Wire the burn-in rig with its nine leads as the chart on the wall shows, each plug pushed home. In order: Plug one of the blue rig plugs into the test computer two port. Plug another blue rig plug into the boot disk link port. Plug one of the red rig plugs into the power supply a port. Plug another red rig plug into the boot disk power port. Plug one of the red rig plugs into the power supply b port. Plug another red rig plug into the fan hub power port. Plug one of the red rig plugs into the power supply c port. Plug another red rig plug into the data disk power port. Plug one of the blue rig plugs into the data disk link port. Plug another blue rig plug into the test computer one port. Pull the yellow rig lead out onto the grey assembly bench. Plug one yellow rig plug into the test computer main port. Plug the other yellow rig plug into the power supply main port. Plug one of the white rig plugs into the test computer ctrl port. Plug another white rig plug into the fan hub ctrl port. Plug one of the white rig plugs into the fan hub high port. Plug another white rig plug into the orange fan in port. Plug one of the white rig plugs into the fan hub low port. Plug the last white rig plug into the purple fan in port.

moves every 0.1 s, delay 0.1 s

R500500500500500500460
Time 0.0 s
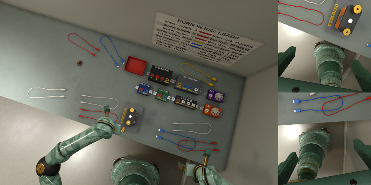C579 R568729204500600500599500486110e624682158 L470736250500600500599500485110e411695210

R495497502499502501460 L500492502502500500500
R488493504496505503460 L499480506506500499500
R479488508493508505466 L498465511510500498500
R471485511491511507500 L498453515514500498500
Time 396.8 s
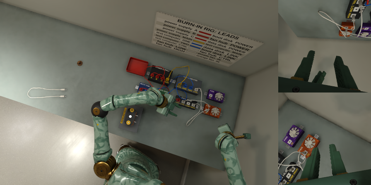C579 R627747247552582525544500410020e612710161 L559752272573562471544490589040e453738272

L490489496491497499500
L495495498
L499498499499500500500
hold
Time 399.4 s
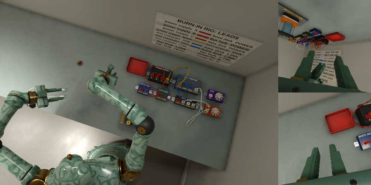C579 R463747327521582554593500464020e512710252 L394748296578557526468500595040e316738226

B501509516
hold
hold
hold
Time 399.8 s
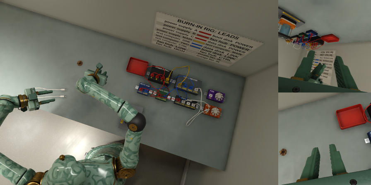C579 R453747327519582554595500468020e502710256 L385748294576557530464500593040e308738218

hold
hold
hold
hold
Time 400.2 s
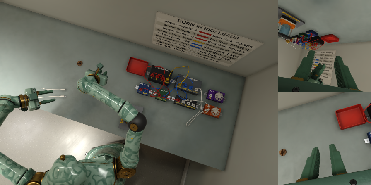C579 R453747327519582554595500468020e503710256 L385748294576558529464500593040e308738219

L493509503
L485519508
L476531513
L472538516
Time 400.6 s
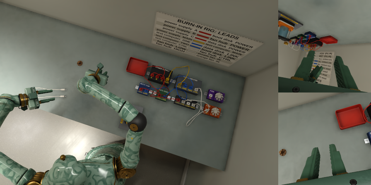C579 R453747327519582554595500468020e503710256 L381753296576558529464500593040e308741219

L469542517500499500500
L469542517
L468541517
L469542517
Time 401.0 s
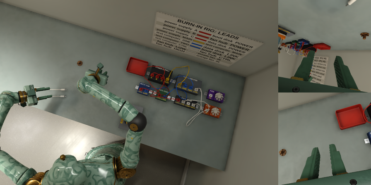C579 R453747327519582554595500468020e503710256 L368770303576557530463500593040e306750219

L472544516500499500500e503531506
L476545514e505537507
L484540508e505533504
L493532503
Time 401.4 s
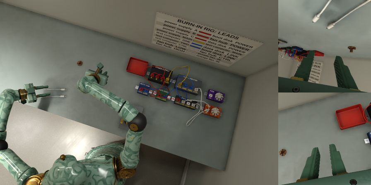C579 R453747327519582554595500468020e503710256 L357789310576557530463500593040e307763221

L499517500
hold
hold
hold
L509503503500504500494
